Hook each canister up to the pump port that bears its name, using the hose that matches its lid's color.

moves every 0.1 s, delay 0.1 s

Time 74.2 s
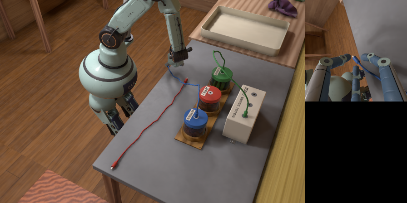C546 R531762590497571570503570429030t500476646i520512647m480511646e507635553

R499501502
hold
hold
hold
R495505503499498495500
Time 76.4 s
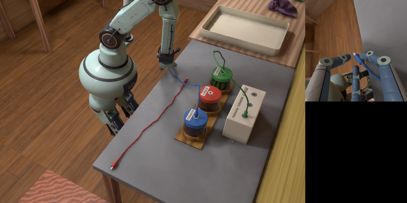C546 R522772595506574567524564427030t500476646i523506646m480511646e513639552

R500502500i497511502
Rt500508500i496506501m508496501
Ri489501501m510494498
Ri486503500m511494497
Rm513493495
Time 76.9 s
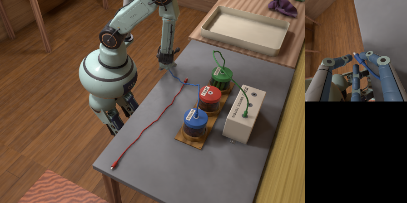C546 R522772595506574567524564427021t500482647i520506646m486508647e513639552

Ri492503499m512494495
Ri491503498m512495495
Rm510499496
Rm508501498
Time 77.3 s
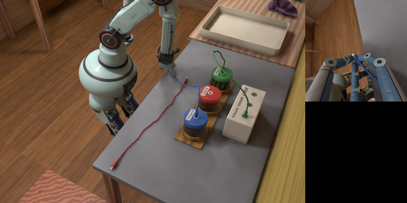C546 R522773595505574567523564427012t500484646i516505647m491502645e513640552

Ri490502498m508502498
hold
R501501500
Ri490502497
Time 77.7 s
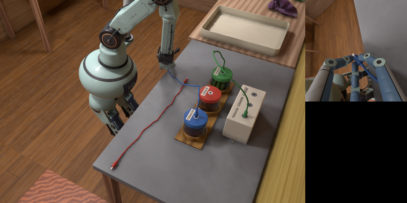C546 R522773595505574567523564427012t500484646i515505648m490503646e513639552

hold
hold
R501498500
R502494499
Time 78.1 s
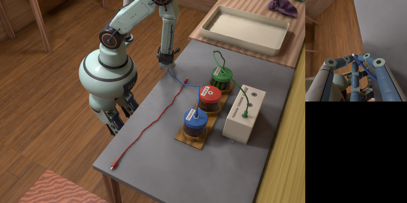C546 R522773595506574567523564427012t500484646i515505648m490503646e513640552

R506488497
R509484495i490499497
R506488496i489499497
Ri488499497
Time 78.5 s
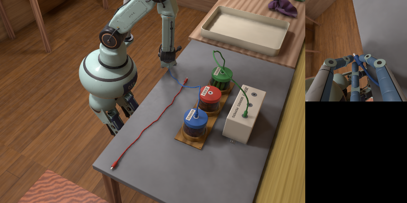C546 R524768594505574567523564427013t500484646i515509649m490503646e509636554

Ri487498497
Rm508501497
Ri487497496
hold
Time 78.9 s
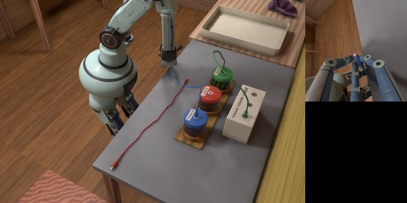C546 R525767594505574567523564427013t500484646i513512650m489503647e508635554

hold
hold
hold
Ri493491495m513496493
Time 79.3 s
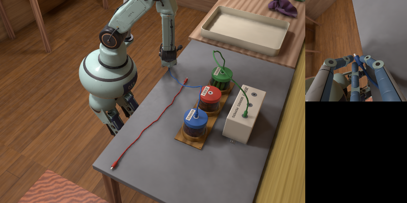C546 R525767594505574567523564427014t500484646i512512651m489503647e508635554

Ri490488493m516496491
Ri490490494
Ri488496495m513500494
Ri487500495
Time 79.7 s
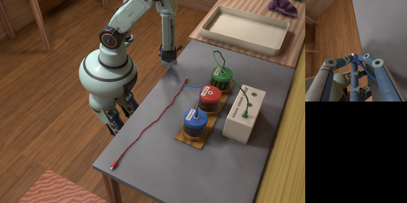C546 R525767594505574567523564427011t500484646i515505650m491500645e508635554

hold
Rm513499494
hold
hold
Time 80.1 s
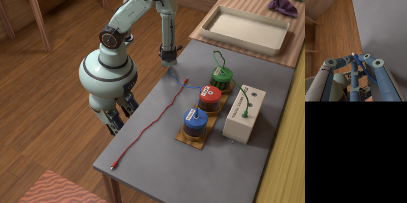C546 R525767594505574567523564427012t500484646i514507650m490500645e508635554

hold
hold
hold
hold
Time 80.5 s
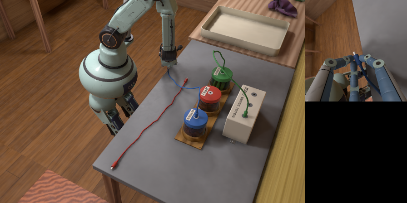C546 R525767594505574567523564427011t500484646i514510650m492498644e508635554

hold
hold
hold
hold
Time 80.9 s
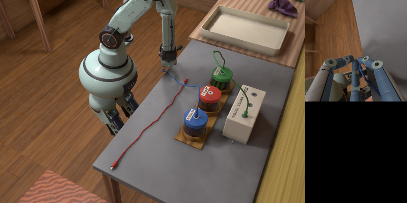C546 R525767594505574567523564427003t500484646i507508647m500498641e508635554

hold
hold
hold
hold
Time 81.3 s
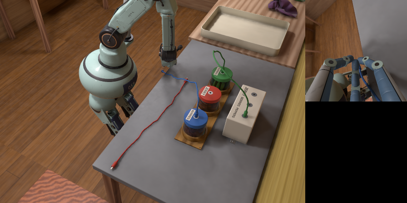C546 R525767594505574567523564427003t500484646i507508647m501498640e508635554

hold
hold
hold
hold
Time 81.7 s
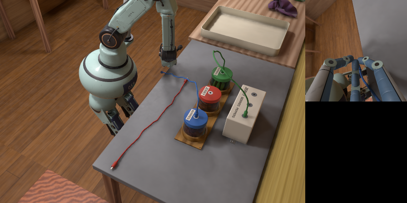C546 R525767594505574567523564427003t500484646i506508647m501498640e508635554

hold
hold
R501499500499500500500t500502500i499497498m499503501
R501495500497500500500t500490500i516505499m477515506
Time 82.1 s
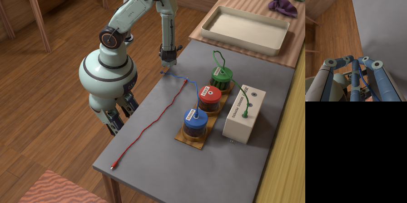C546 R525767594505574567523564427003t500484646i506508647m501498640e508635554

R500490498495500501500t500488500i517506500m475516506
R500483494491499502500
R501477490486499502500
R501476485483501501500i503501500
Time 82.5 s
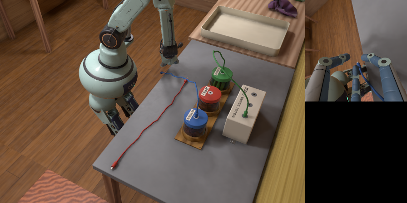C546 R525763592504579561522559422034t500474647i521513647m479512646e501629558

R501480481482503501500
R501486476482504501500
R502492473482505501500
R501500473483505502500
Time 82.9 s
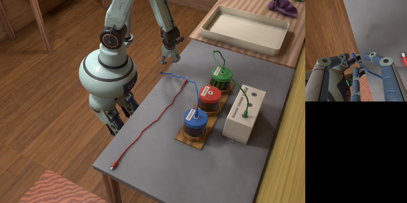C546 R525754584504592538519537409039t500472647i524514647m476514646e483619564

R501509475483506502500
R501519478483506502500
R501526483484506502500
R501529489488504502500
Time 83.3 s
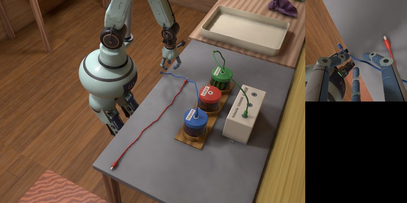C546 R525758572503599513510513401039t500472647i524514647m476514646e483619565

R500529494492503502500
R500521497
R499512498499501501500
R499506499
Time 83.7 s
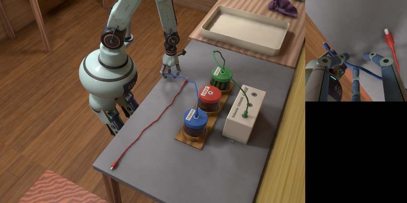C546 R526769568501600500505500400039t500472647i524514647m476514646e496625566

hold
hold
hold
Rt500505500i496497500m504498500
hold
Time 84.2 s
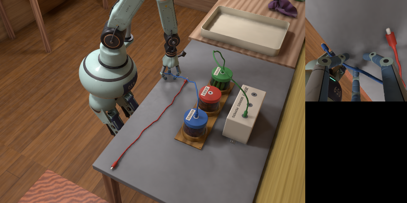C546 R525771568500600500505500400039t500473647i524514647m476514646e498626565

Rt500505500i496497500
Rt500505500i495498500m504498500
Rt500505500i495498500m504498500
Rt500505500i495498500m504498500
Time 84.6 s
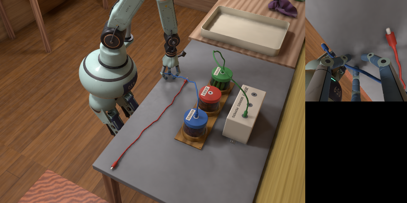C546 R525771568500600500505500400027t500480647i518511647m480511646e498626565

Rt500505500i495497500m504498500
Rt500505500i495497500m504498500
Rt500505500i495497500m504498500
Rt500505500i495497500m504498500
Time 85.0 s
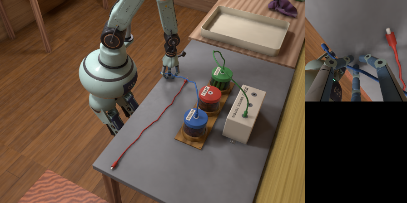C546 R525771568500600500505500400014t500486647i513508647m485509646e498626565

Rt500505500i495497500m504498500
Rt500505500i495497500m504498500
Rt500505500i495497499m504497500
Rt500504500i496497499m504497500
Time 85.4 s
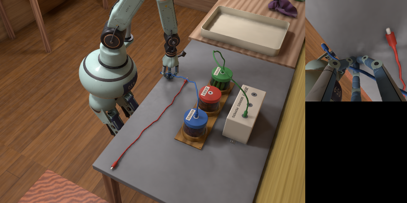C546 R525771568500600500505500400004t500492647i508505647m489507647e498626565

Rm504497500
Rt500503499m505497500
Rm502499499
Rt500506497i493495496m505497496
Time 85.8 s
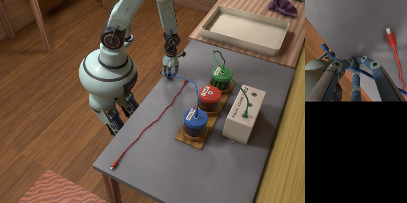C546 R525771568500600500505500400000t500493648i507505648m492504648e498626565

hold
R500497500m505497497
R500492500
R501484500
R504475500500501500500
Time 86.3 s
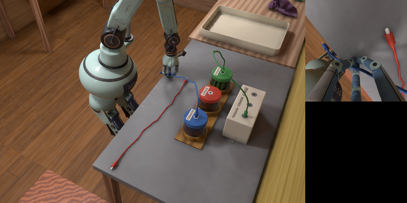C546 R525769568500600500505500400000t500494647i506504648m492504647e496625566

R507469501500502500500t500510495i488492493m510494494
R511466502500504500500t500520488i476485481m522487484
R516467503500505500500t500529479i466479467m532482471
R523471504500505500500i466479467m532482470
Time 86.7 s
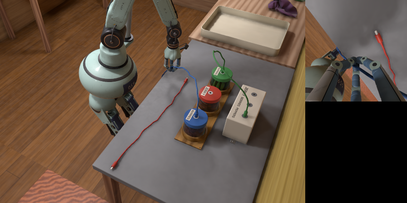C546 R529755569501600500500500400000t500495647i505504647m494503646e481618567

R529480506500505501500
R534489507500505501500
R537499507500505500500
R537507507500505499500
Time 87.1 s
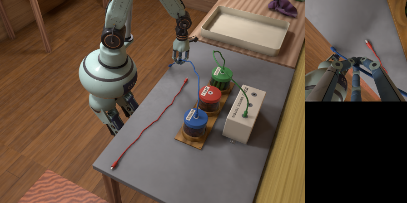C546 R540747571500600500494500400000t500495647i504504647m494504646e484619568

R535515507500505499500
R532521506500505500500
R528525505500505500500
R524528505500505499500
